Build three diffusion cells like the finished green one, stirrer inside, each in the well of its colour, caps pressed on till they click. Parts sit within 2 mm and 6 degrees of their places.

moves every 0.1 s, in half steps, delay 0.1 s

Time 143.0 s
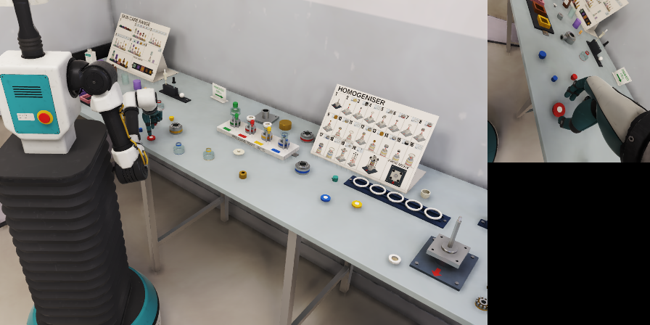C533 R412739678500600501491499600044t515518624i524576625m507576625r490540566l479539560e413724582

R498534499
R497538501
R497536501
R499526502
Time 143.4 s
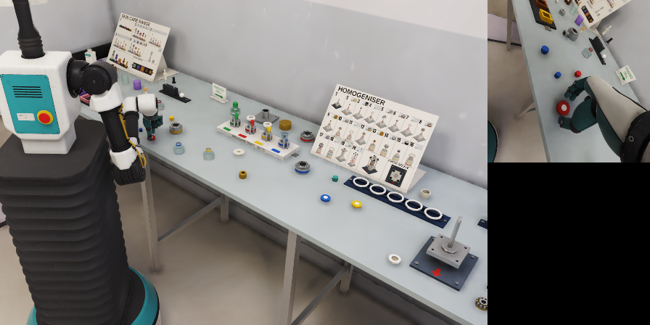C533 R412745678500600500491500600044t515518624i524576625m507576625r490540566l479539560e411724580

R499512502500500500500
R498504499
hold
hold
hold
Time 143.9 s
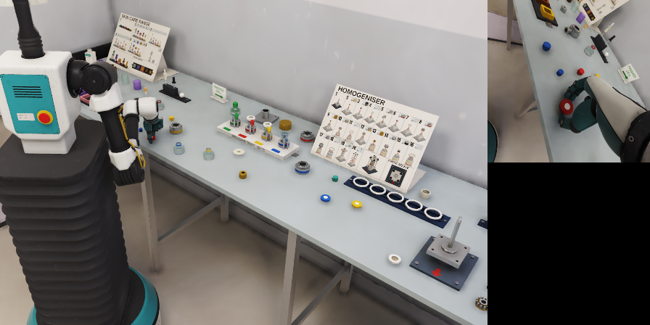C533 R412748678500600500491500600044t515518624i524576625m507576625r490540566l479539560e411724578

Rt500504500i500495500m499496500
hold
Rt500504500i500495500m500496500
Rt500504500i500495500m500496500
Rt500504500i500495500m500496500
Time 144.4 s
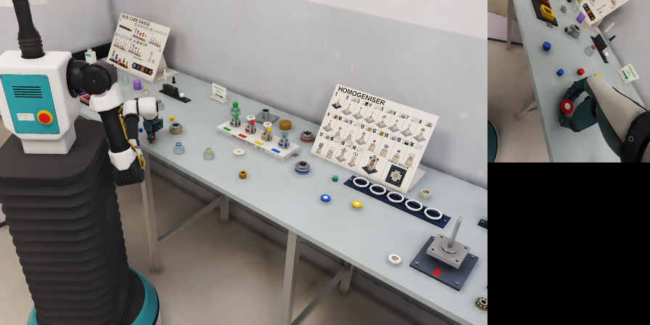C533 R412748677500600500491500600036t515521624i524571625m506573625r490540566l479539560e411724578

Rt500504500i500495500m500496500
Rt500499500i500501500m500496500
Ri500501500m500499500
Rt501505499i500497499r500500499l500500499
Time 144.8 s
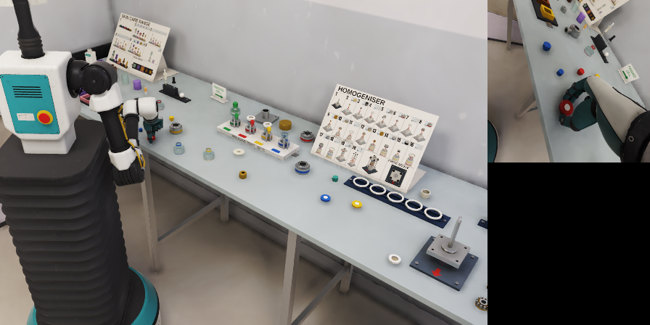C533 R412748677500600500491500600032t515522625i524568626m506568625r490540566l479539560e411724578

Rr500500498l500501498
R499486502r500500497
R499462502500504500500i499498500l501501498
R508430512500508500500r500501498l501500498
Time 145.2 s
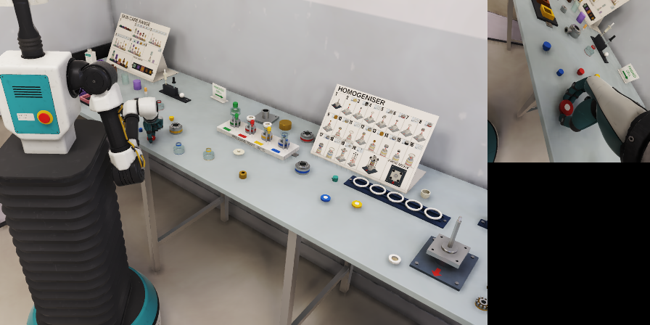C533 R412748677500600500491500600031t515522624i524567625m506569625r490540564l478540558e411724578

R523406524500516500500t500504500
R549400545500524500500
R573412564498530499500
R595432575498532499500
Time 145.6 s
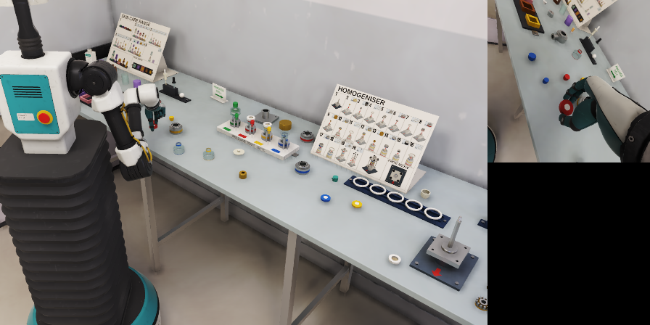C533 R416733681500600501500499600031t515522625i524568626m506569625r490541562l479540556e418723588

R607450576500536500500
R615462568500538500500
R618466561501542498500
R618466550501542498500
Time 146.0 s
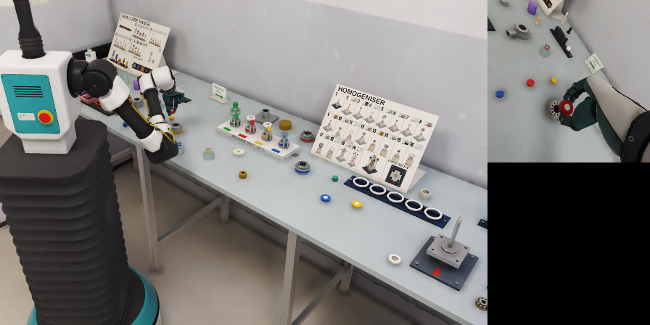C533 R436723695499600499522501597031t515522625i524568626m506569625r490541562l479540556e438713602

R620468540501544498500
R622468528501544498500
R627466517501546498500
R627466506501546498500
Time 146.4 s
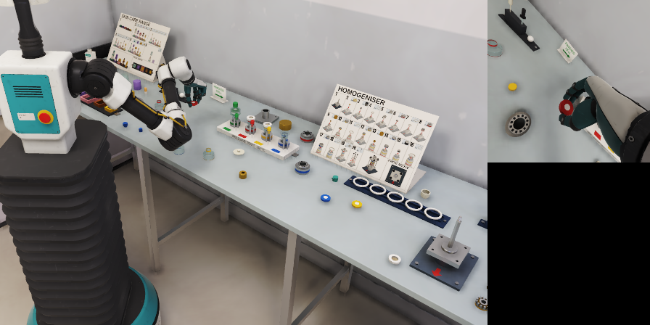C533 R459717703500600499549501587031t515522625i524568626m506569625r490541562l479540556e449703609

R629466496501544498500
R629466485501542498500
R629466474501540498500
R632470463501538498500
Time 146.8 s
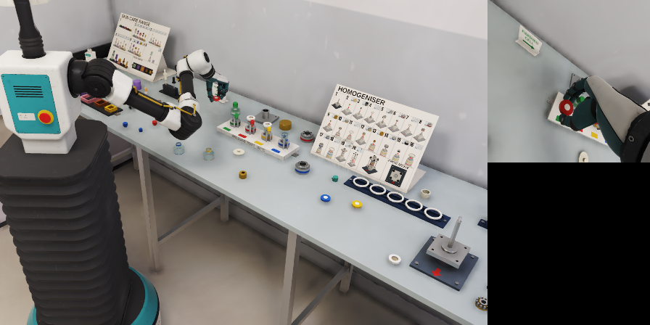C533 R484711703500600499572501570031t515522625i524568626m506569625r490541562l479540556e458692611

R629478453501534498500
R620500447501530498500
R600532450501526498500
R567556462501520498500
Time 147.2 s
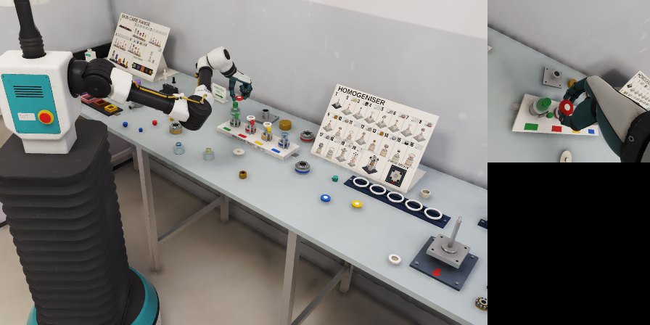C533 R509708696500600500586500552031t515522625i524568626m506569625r490541562l479540556e467680606

R534562479501512498500
R512546492
R501524498500502500500
hold
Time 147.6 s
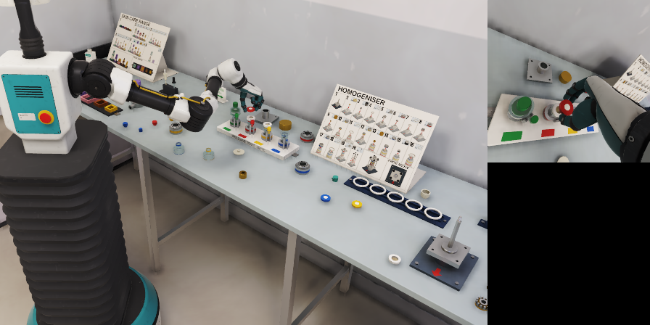C533 R518719691500600500590500543031t515522625i524568626m506569625r490541562l479540556e467681604

R496496499
hold
hold
R498504499
R501512498
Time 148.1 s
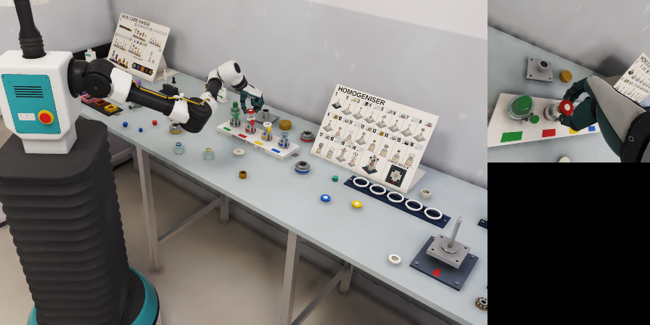C533 R518720691500600500590500543031t515522625i524568626m506569625r490541562l479540556e467682604

R501522498
R501526498t499503499r500500499
R498524499
R498520499
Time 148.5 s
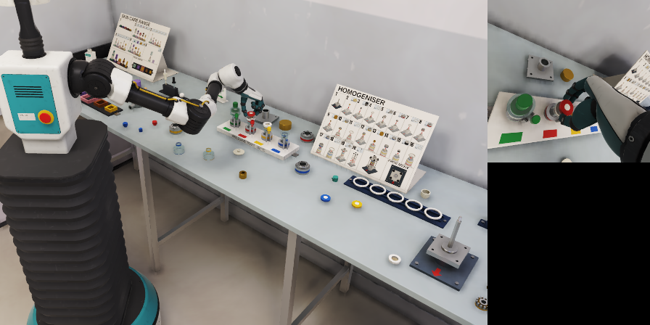C533 R519724691500600500590500543031t515522625i524568626m506569625r490541562l479540556e465684604

hold
R497502497
hold
hold
